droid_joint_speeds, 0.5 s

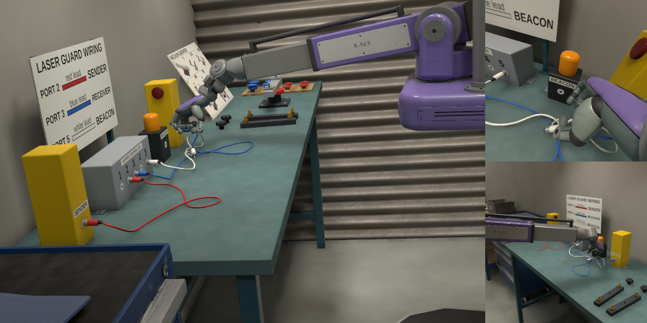R joints 11 81 208 41 -56 -26, 816 -8 68, -6 45 -89, 99 14 1, 11, tips 17 26 104, 18 68 105, 6 37 87, -9 31 78, -18 33 70. Torso joints 708. Base. Camera -11 1655 527, 35 -89 -29, -94 -33 -11

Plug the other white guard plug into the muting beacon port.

[0.06, -0.06, 0.081, 0.08, -0.31, -0.55, 0.88, 0.000, 0.000, 0.000, 0.000, 0.000, 0.000, 0.000, 0.000, 0.000, 0.000, 0.000, 0.000, 0.000, 0.000, 0.000, 0.000, 0.000, 0.000, 0.000]
